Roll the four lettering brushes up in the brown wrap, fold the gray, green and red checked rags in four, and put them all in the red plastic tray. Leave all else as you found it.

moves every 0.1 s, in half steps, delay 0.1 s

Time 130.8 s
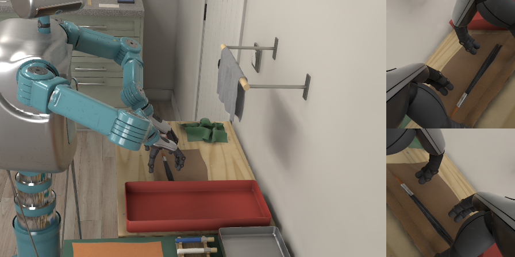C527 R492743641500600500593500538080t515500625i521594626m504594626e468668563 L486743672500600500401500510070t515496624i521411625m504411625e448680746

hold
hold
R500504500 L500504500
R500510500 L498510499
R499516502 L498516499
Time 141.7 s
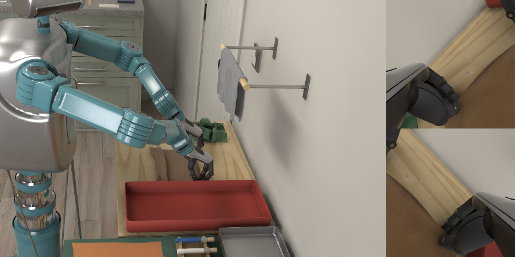C527 R522751639501600500598500520001t515536624i521551625m504553625e471671573 L515751685501600500400501491000t516457621i521444624m504445623e449682740

Rt500505500i500496499m500495500 L496508499i500509497
R497508498t500506500m500495500 Lt501489496i500510496m500502499
Rt500505499i500496499m500499499 L496508502m500503499
Rt501513496i499490497m500496498 Li499510497
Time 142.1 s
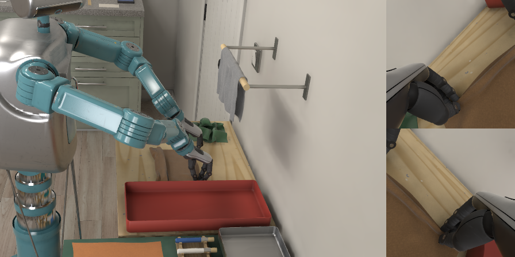C527 R522751639501600500598499520000t515538625i522552626m504550626e471671573 L515751685501600500400501491000t516457621i521444624m504446623e449682741

R498508499t502521492i498485494m500493496
Rt502523491i497484493m500492496
Lt501488495i499511496
Rt502523491i496484493m501494497
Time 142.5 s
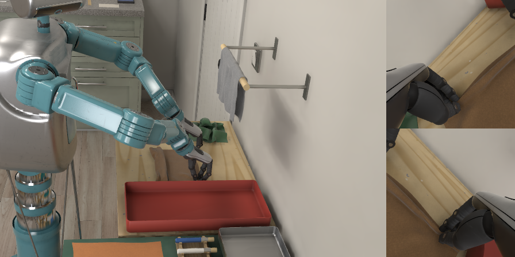C527 R522751639500600500598500520000t516540625i527548625m503548624e471671573 L515751685501600500400501491000t516457622i521445625m504447623e449682741

R499506497500500500500i493488494 Lm500502499
L499508502
Ri498484493m501493497 L499508502501498503500
hold
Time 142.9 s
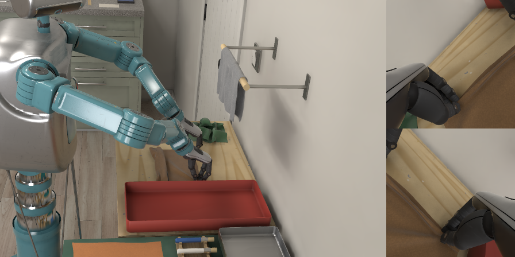C527 R521751639500600500598500520000t513541625i519551626m503550626e471672573 L515751684501600499400501491000t516457622i520445624m504447623e449682740

hold
hold
R499502497 L496504502
R498498496 L494498501
R495492497 L494492501
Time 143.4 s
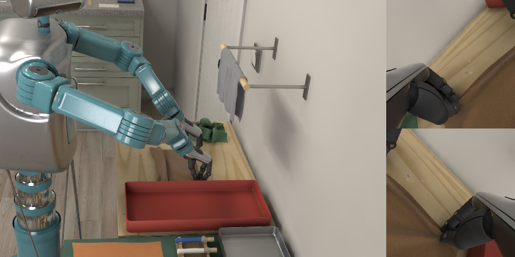C527 R521751639500600500598500520000t514540625i521550626m503549626e471671572 L514751684501600500400501491000t516457622i520445625m504447623e449682741

R492484497 L494484501
R491478496 L491478499
R488476497 L488476499
R485474497501500498500 L487474498
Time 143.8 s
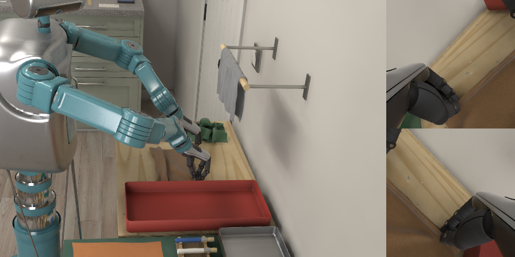C527 R519747638500600500598500520000t514540625i521550626m503549626e471669570 L512747684500600500400500490000t516457622i520445625m504447623e449680742

R481474497 L482472498
R475472495499500497500 L475472498501500498500
R468472493501500496500 L469472496501500496500
R466472494502500494500 L467472495502500494500
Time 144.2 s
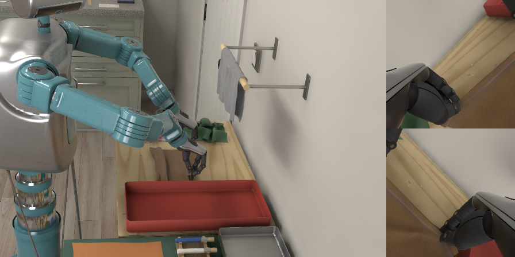C527 R515741638503600500598497520000t514540625i521550626m503549626e469667566 L508741683502600500400502490000t516457622i520445625m504447623e448678746

R466476494502500494500e495488479 L465474495502500494500e498488513
R463480494502500494500e493492481 L462480496500500493500
R458486494500500493500e492498483 L460486495500500493500
R457490493501500491500e491504484 L457490493502500494500
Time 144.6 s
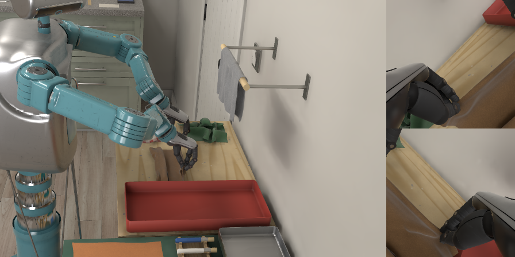C527 R507736637508600502598492520000t514540625i521550626m503549626e468666561 L500736682507600500401507490000t516457622i520445625m504447623e447677749

R455496492501500491500e491508484 L454494493503500492500
R457500493503500492500e492512487 L456498494501500491500
R457504493503500492500e492512490 L457502495501500491500
R458510494500500493500e493518496 L458510494501500491500
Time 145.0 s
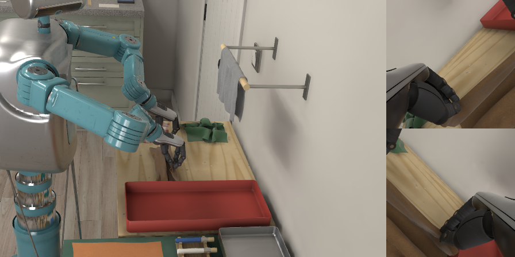C527 R498735635515599504597485520000t514540625i521550626m503549626e466668558 L491735681514599501401514490000t516457622i520445625m504447623e446679750

R460516495500500493500e492526497 L460518492501500491500
R460524495501500491500e491530499 L461522493500500493500
R463526494501500491500e493530500 L463524494502500494500
R467526495503500492500e493528503 L466524497502500494500
